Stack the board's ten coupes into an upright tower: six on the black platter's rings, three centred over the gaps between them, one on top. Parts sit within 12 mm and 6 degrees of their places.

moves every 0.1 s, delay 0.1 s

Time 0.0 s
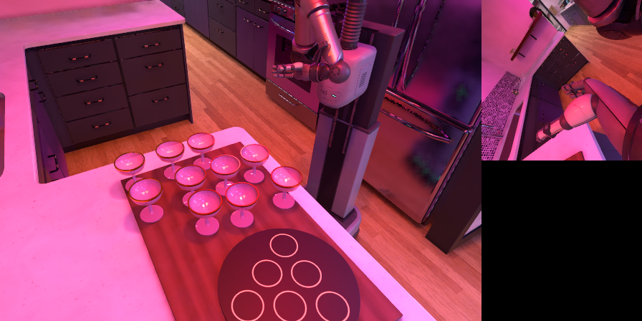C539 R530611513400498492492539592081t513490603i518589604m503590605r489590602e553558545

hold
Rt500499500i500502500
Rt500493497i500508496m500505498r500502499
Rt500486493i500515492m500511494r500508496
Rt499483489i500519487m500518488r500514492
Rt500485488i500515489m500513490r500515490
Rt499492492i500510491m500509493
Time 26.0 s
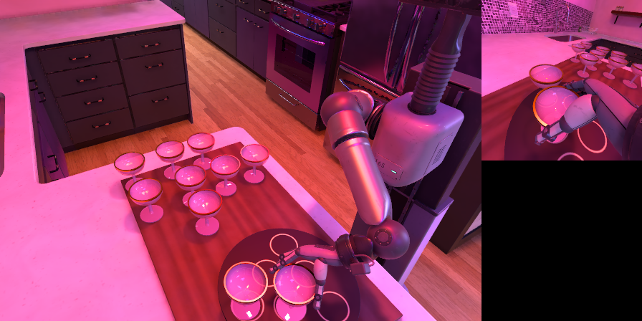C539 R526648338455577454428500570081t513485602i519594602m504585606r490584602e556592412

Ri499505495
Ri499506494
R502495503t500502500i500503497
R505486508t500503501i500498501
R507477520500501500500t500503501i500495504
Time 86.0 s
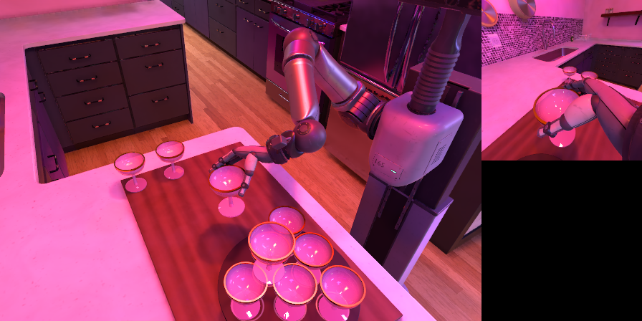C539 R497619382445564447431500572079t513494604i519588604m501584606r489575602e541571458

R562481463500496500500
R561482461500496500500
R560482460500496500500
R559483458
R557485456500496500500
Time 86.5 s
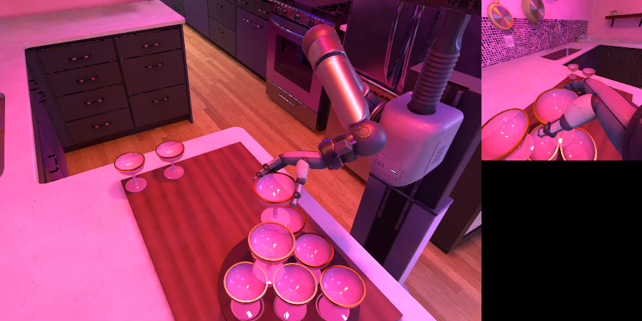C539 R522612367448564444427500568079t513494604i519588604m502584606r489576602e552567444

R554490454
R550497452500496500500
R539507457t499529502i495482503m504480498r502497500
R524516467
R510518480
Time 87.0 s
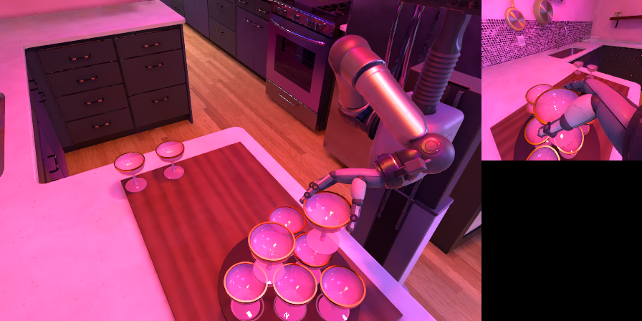C539 R541610350450564442424499565079t513494604i519588604m502584606r489576602e561569430

R503513491
hold
hold
hold
hold
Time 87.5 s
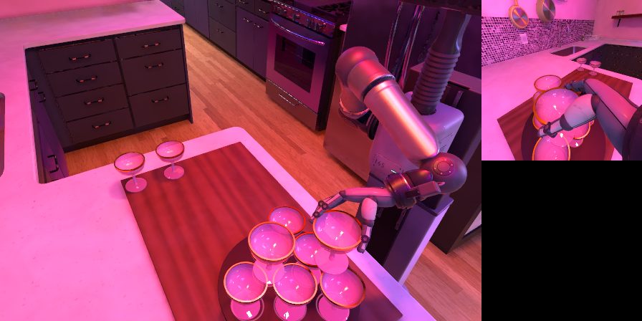C539 R543615344450564442424500565079t513494604i519588604m502584606r489576602e564572424

Rt499528502i494483503r502496500
hold
R499500501
hold
R499500501
hold
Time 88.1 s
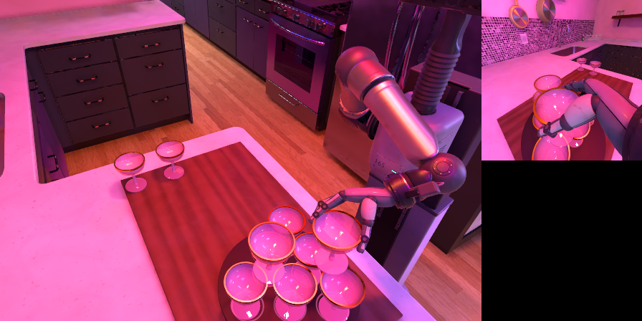C539 R543615345450564442424500565079t513494604i518588604m502584606r489576602e563572424

hold
hold
R494504499
R488509498
R486514497
R489517498
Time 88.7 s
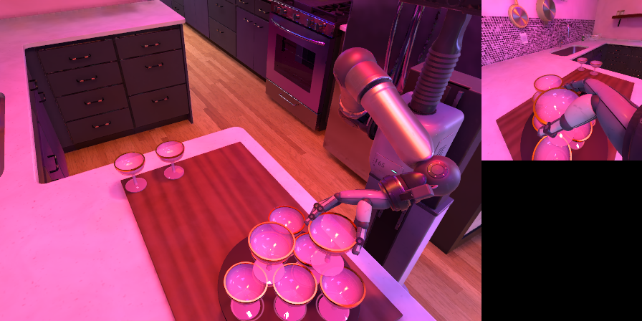C539 R540617344450564442424500565079t513494604i518588604m502584606r489576602e562572424

R495516499
R499514500
R501509500
R501506500t498520503i497488503m502486500r501497500
Rt499507501i498496501m501495500r500499500
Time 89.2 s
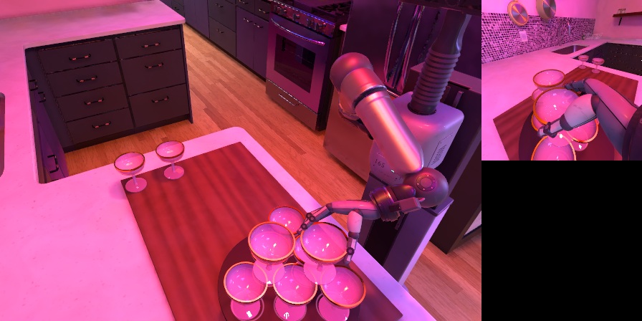C539 R538622344450564442424500565079t513494604i518589604m502584606r489576602e561575423

Rt500499500i500500499m500501500r500501500
R500500500t500499499i499502499m500502500r500502500
Rt500497498i499503498m500503500r500504500
Ri499503498m500502500
Rm500502500
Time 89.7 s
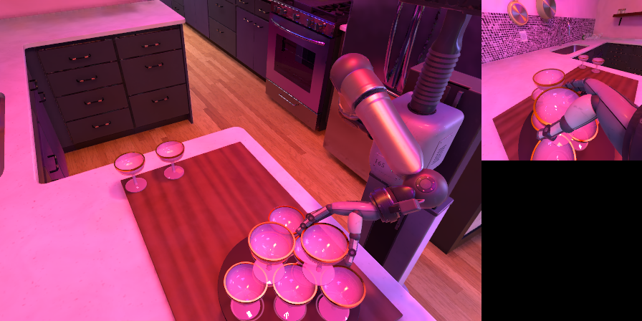C539 R538623344450564442424499565081t513491603i518592602m502587606r489579603e561575422

Ri500501500m500504499r501504500
Rt500498499m501507497r501512499
R501494504t500496499r501515497
R501485511i499500500
R496478524t500497499
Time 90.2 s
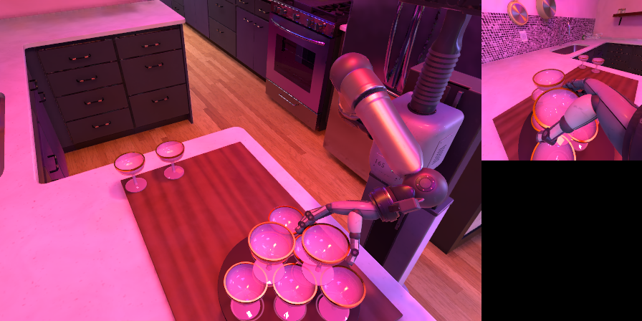C539 R538621345450564442424500565081t512486601i518593602m503594603r489593600e560574424

R485476539500501499500i500501499
R473481551500503499500t500499500
R462489557501505499500t500499500
R456496558501507499500t500496498i500504498m500503498r500503498
R454501558501507499500
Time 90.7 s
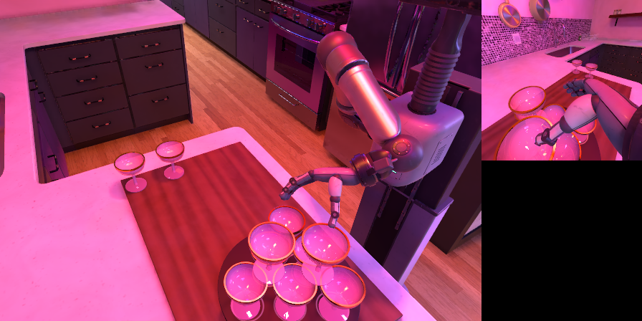C539 R527615364448565444427500568081t512484600i518595601m503595602r490596599e553567441

R453503557501508499500
R453504557501508499500
R452505557502508499500
R452505556502507499500e480511551
R452506556501507499500
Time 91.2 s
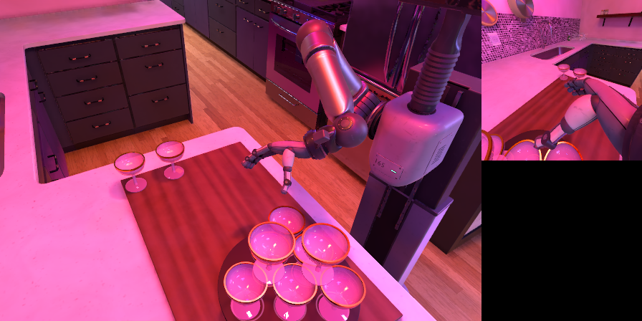C539 R510616385444566450433500575081t513481599i518598599m503597601r489598598e545567458

R452506556501508498500
R453507556501508499500
R453508556501508499500
R453510556501507499500
R453512556501507499500
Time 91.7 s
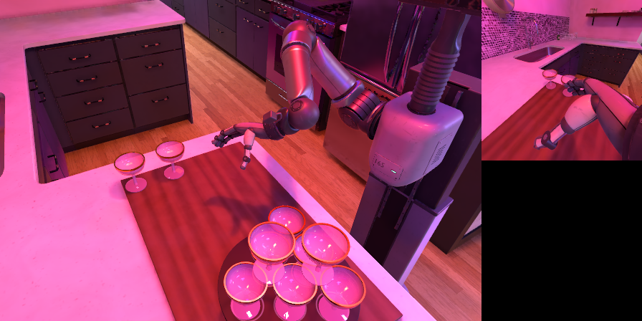C539 R490619408441568456441501581081t513481599i518598599m503598601r489598598e539574478

R453514556502508499500
R454515555502508499500
R454518554502508499500
R454520553501507499500
R455523552501507499500e495529525
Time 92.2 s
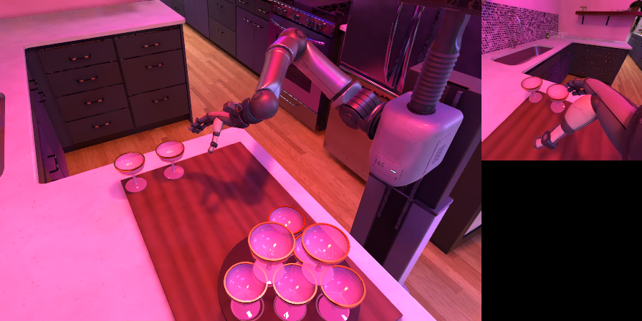C539 R470625432438570464450500587081t513481599i518598599m503598601r489598598e537583494

R456525550501507499500
R461525544
R468523534
R478516522
R488509512500501501500
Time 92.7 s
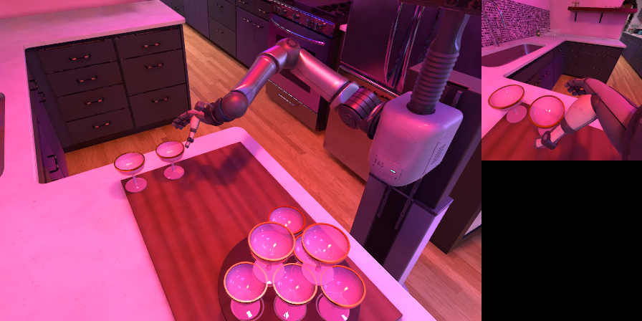C539 R453636451437571469456500590081t513481599i518598599m503598601r489598598e535595503

hold
hold
hold
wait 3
R502498498
R502498497
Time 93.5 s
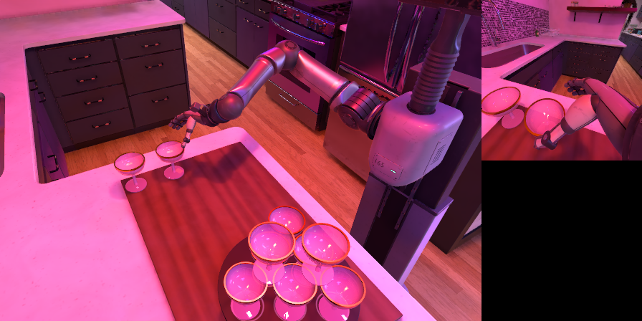C539 R451637452436571469457500590081t513481599i518598599m503598601r489598598e535595503

hold
hold
hold
hold
R494512495
R487525492
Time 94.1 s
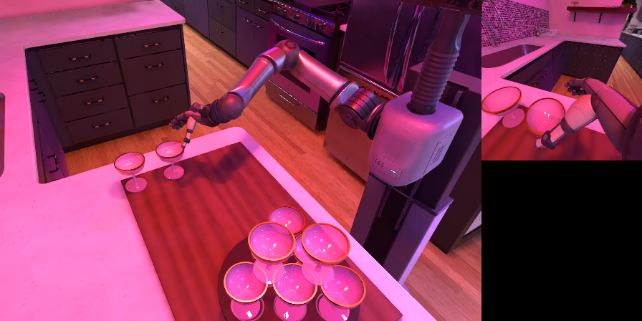C539 R452637452436571469457500590081t513481599i518598599m503598601r489598598e535595503

R483533490
R484532490
R489524493
R494516495t500504502i500496502m500496502r500495503
R497509497t500505503i500495503m500495503
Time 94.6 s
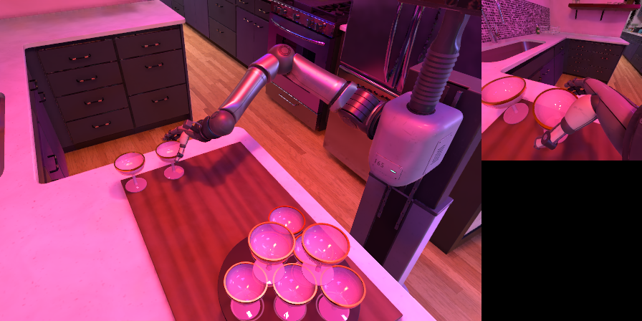C539 R445649448436571469457500590081t513482599i518597600m503597601r490597598e530596495

Ri500495503r500495503
Ri500496503m500495503r500494502
Rt500502502i500495503m500495502r500494502
R501500500t500499500i500499500m500495502
Rm500495501r500494501
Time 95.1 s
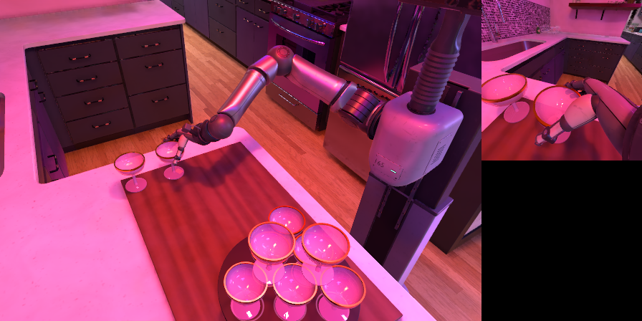C539 R445650448436570469457500590081t513483601i518593603m503589605r490588602e530596494

Rt500502500m500495500r500495500
hold
Ri499500500m500496500r500496500
Ri500501500m500495500r500495500
Rm500495500
Rt500499500m500495500r500496500
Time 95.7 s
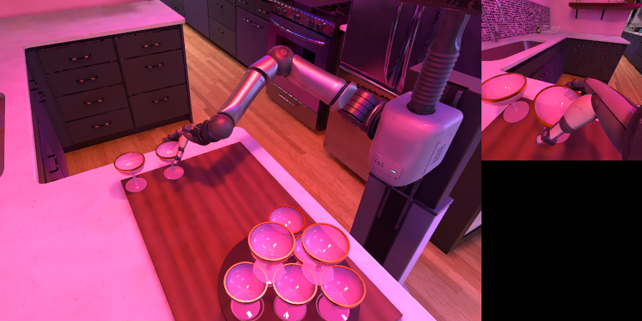C539 R445650448436571469457500590081t513485601i518593602m503582605r490580602e530596494

Rt500505502i500496502m500499500r500502500
Rt500517504i499489503m500497500
Rt500528504i499484504m500494500
Rt500528503i499482504m501490500
R502494499t500525502i499480504m501482498r500499500
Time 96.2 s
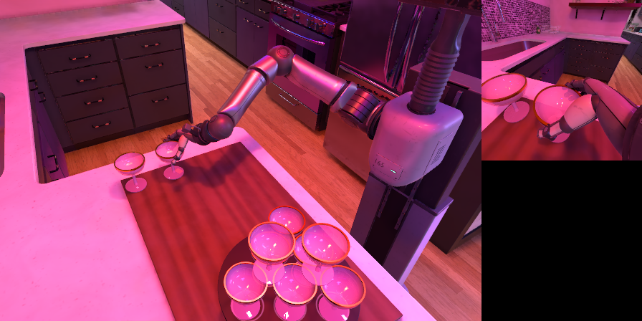C539 R445650448436571469457500590078t514495604i518590603m503582605r490581602e530596494

R504485498t499528503i499476505m501480498r500494500
R511473493500499500500t499527503
R522463485500496500500m501482498
R533460475500492500500t500533503i498479504m502484498
R541462466501489500500
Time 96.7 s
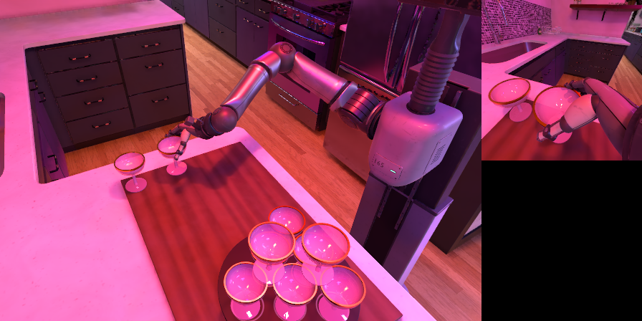C539 R449642445437571468455500589081t512490603i519589604m502579606r490576602e531594495

R545468460500487500500
R548473456500486500500e508488501
R549477455500485500500t502533503
R550479454500485500500
R550480454500485500500
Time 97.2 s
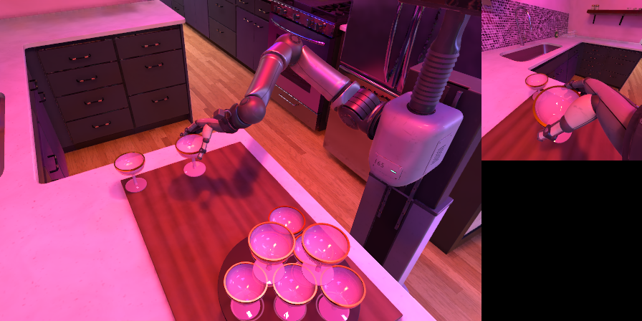C539 R469630427445571456437500578081t512491603i519589604m502580606r490576602e536587496

R551480453500485500500
R551482454500485500500
R551482454500485500500
R550483454500485500500
R550483453500485500500
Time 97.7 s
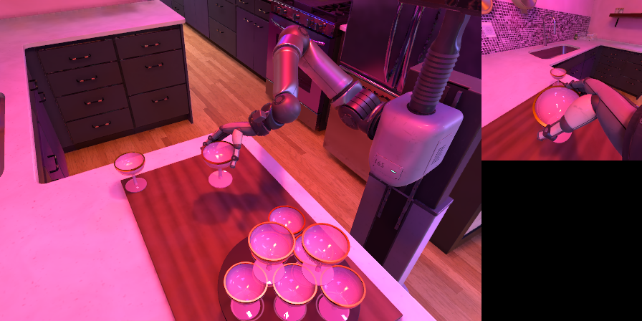C539 R487623409454571446424500565081t512491603i519589604m502580606r490576602e538581491

R551484452500485500500t503532504i496479504
R551485452500485500500
R551486452500485500500e507484471
R551486453500485500500
R550488453500486499500
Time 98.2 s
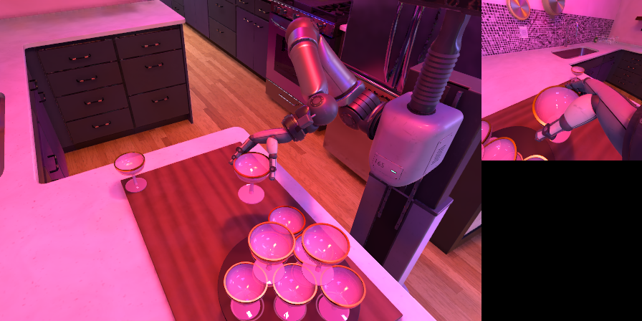C539 R510616388467571437411499546081t514489603i518590604m502580606r490576602e542571477

R548490454500488499500
R543494458500491500500t499534503
R534498464500494500500
R523501475
R512501486
